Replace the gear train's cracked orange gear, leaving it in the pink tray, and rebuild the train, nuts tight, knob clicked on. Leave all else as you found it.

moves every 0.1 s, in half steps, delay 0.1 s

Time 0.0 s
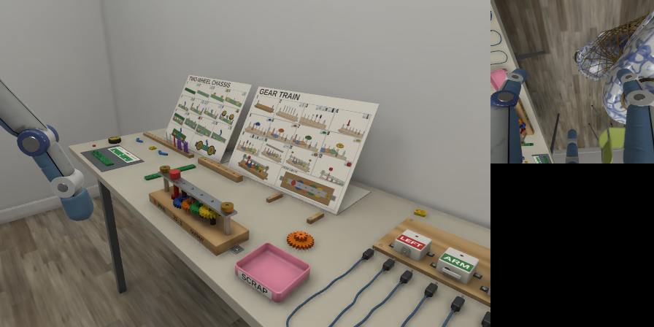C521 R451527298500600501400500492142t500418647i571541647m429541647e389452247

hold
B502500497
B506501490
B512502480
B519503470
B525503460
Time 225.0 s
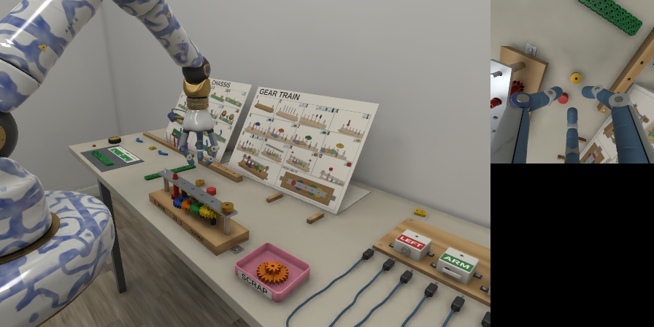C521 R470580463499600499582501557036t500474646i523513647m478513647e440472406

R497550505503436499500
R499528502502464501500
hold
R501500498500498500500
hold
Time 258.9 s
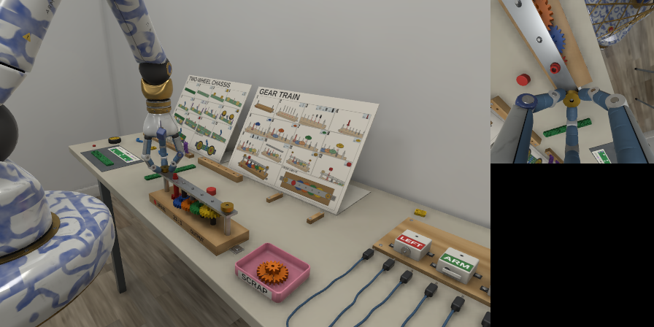C521 R449578444500600501406500535022t500480646i517509645m484509646e437458388

R499498497497610501500
R499500497500610500500
R499500497500610500500i490493495m512493494
R498498499498610499500
R498500499498610499500
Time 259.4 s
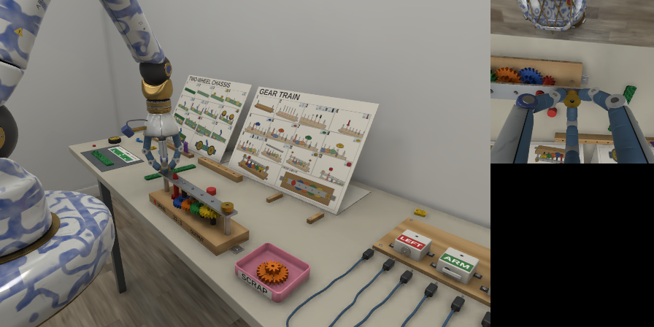C521 R449578444500600500484500599022t500481646i517510646m484509646e430457391

R498500499500610500500
R498498499500610500500
R498500499500610500500
R498500499500610500500i488494494
R498500499500610500500
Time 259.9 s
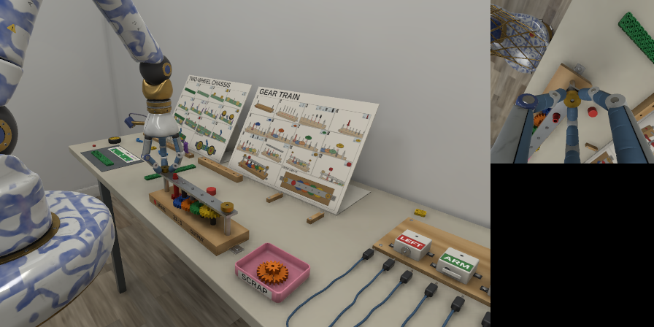C521 R449578444500600500577500564022t500481646i517510646m484510646e424457394

R498500499498610499500
R498498499498610499500
R498500499500608500500
R499500497501608498500
R499498497499610497500
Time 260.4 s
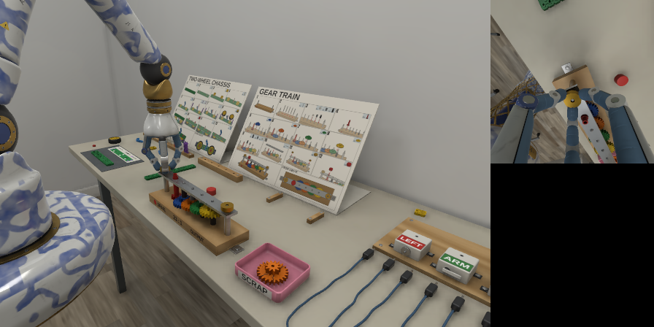C521 R449579444500600500594500466022t500481646i517510646m485510646e417458397

R500498500500610500500
R500500500500610500500m509491495
R500500500498606499500
R500498500498584499500
R501498498501560498500
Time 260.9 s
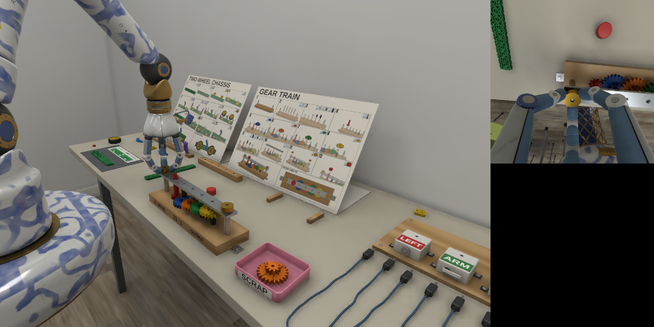C521 R449579444499600500521500402022t500481646i518510646m485509646e410460401

R501500498501550498500t500507496i489496495m508493495
R500498500500548500500t500506497i491497496m506494497
R500498500500548500500m505494497
R500498500500546500500
R500500500498534499500t500507497m505491496
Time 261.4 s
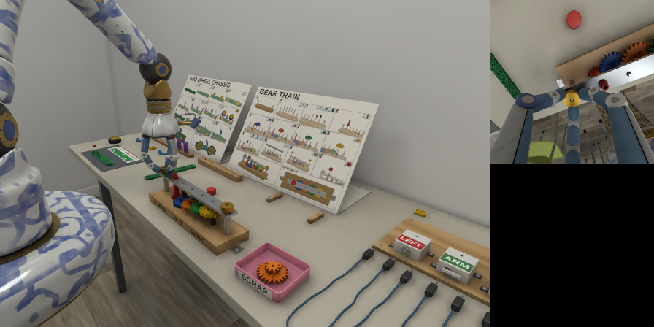C521 R448579444500600500474500404022t500480646i517509645m486511646e406461402

R501500498498522499500t500508497i490497496m506490496
R501498498500518500500t500509496i489496495m507489495
R501498498500516500500t500510496i488496495m507488495
R500500500500498500500
Rt500510495
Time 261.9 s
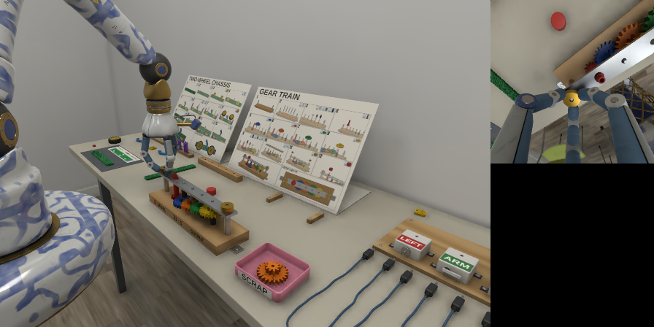C521 R448579444500600500456500410022t500480646i516509645m486510646e404462403

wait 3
R500498500t500508497i491496496m507492496
Rt500503499i497499499m502496499
R500496500t500499500i501500500m499500500
Rt500499500i501501500m499500500
Rt500499500i501501500m498501500
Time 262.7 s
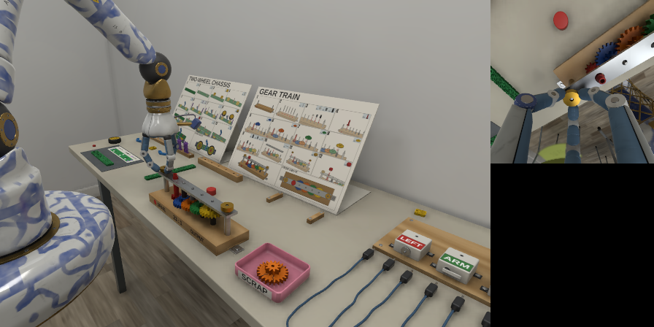C521 R448578444500600500459500409025t500479646i517510646m485511647e404461403

R500496500t500498500i501501500m498501500
R500484500t500496500i503502500m496502500
R503472499500496500500t500497500
R514474504500474500500t500498500i503502500m495502500
R528482507500448500500t500499500i503501500m496501500
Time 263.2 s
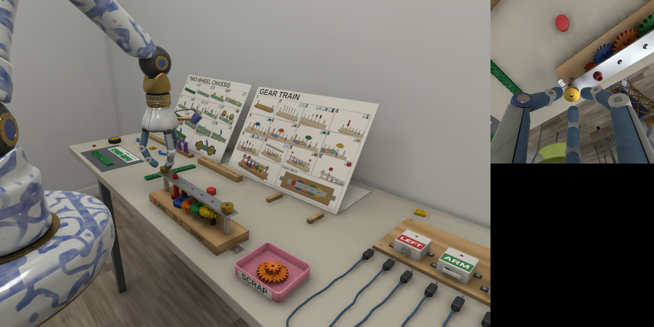C521 R449574444500600500463500407032t500475646i520512646m481513647e404460401

R544492512499422502500t500499500i502501501
R557496517499406502500t500499500
R563500519500398500500m499500500
R564504517502398501500i501500500
R561512515502398501500
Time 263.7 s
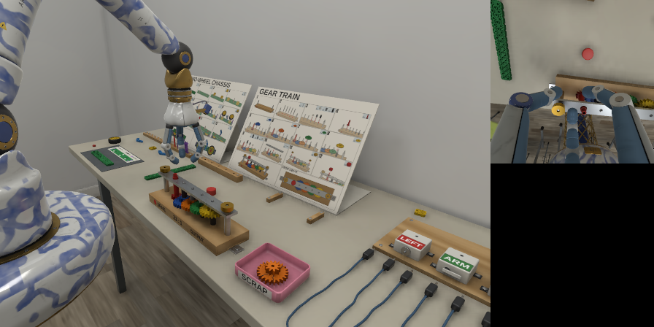C521 R463573448500600499542499409037t500474646i523513647m477514647e415461403

R558522516502396501500
R549536515502396501500
R540548512502398501500
R528556507502398501500
R519558504502400501500
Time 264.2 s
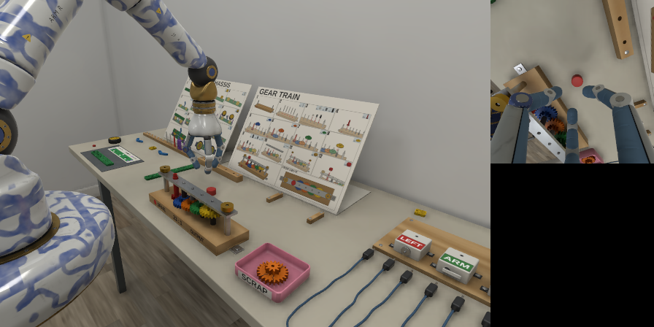C521 R476582452500600499599500483038t500474646i524513647m477514647e431468406

R511554502503412499500
R504544500503430499500
R500524500502460501500
hold
hold
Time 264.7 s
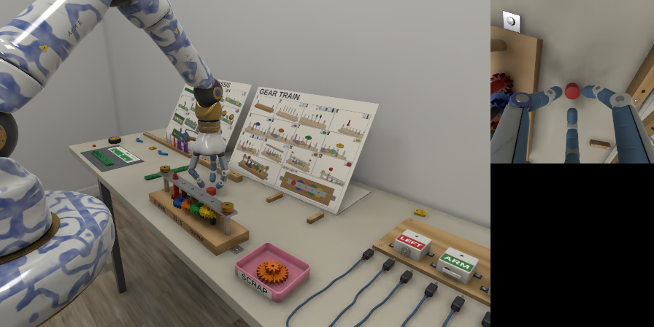C521 R478593452500600500590500544038t500474646i524513647m477514647e441474408

hold
R503514499
R504528498
R501528498
R500518500
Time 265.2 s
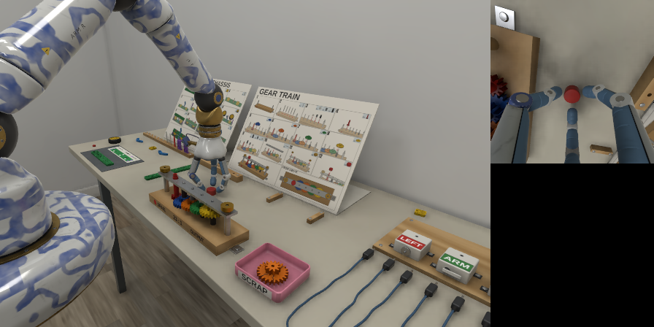C521 R479597452500600500590500544038t500474646i524513647m477514647e442476409

R500508500
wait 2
Rt500502500i497499500m502498500
Rt500508500i493496500m507496500
Rt500511500i490494500m510494500
Rt500504499i495497498m505497498
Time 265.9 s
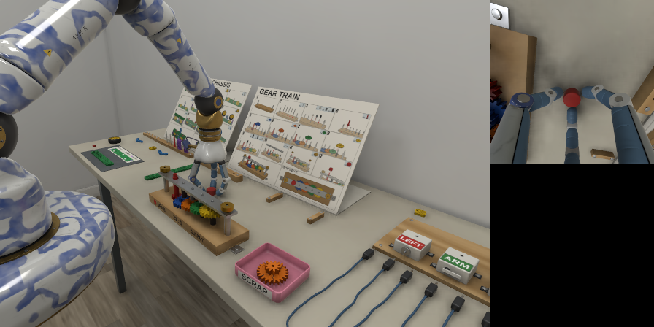C521 R479598452500600500590500544032t500476646i521512647m479512647e443477409

Rt500514492i480489488m520489488
Rt500528482i465480472m534480472
R500498500500498500500t500535475i459476460m541477461
R500480500500490500500t500533477
R499456497500476500500m540478463
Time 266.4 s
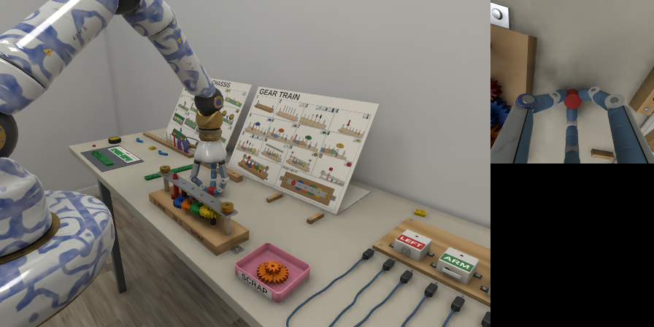C521 R479598452500600500590500544021t500482645i517510646m484508645e443477409

R496428495500446500500
R489410491500418500500
R476408479500406500500
R460422465499406502500
R445452451499406502500
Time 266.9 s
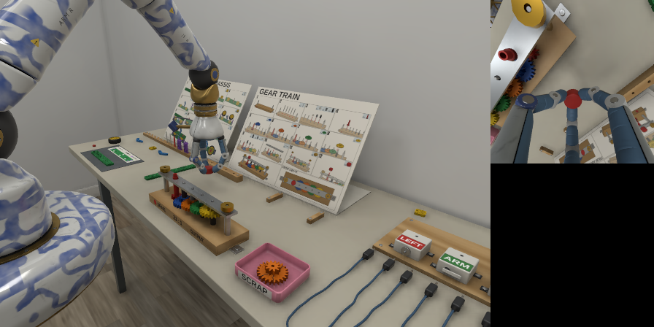C521 R476579450501600500552499585021t500483644i517509645m485509645e440465398

R436482443499412502500
R445498451499430502500
R462502466497452501500
R481502484497474501500
hold
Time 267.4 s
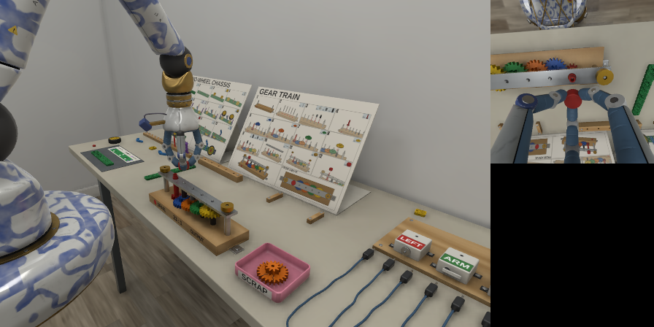C521 R462574437501600500484500599021t500483644i517509645m485509645e435456385

R500500500499500502500
hold
R498500499
R496502495
R494502494
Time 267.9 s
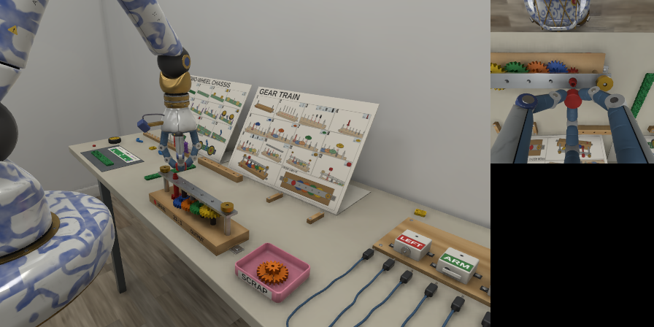C521 R461574437500600500480500598021t500483644i517509645m485509645e435456385

R492500493
R492500493
R492500493
R491502492
R491502492
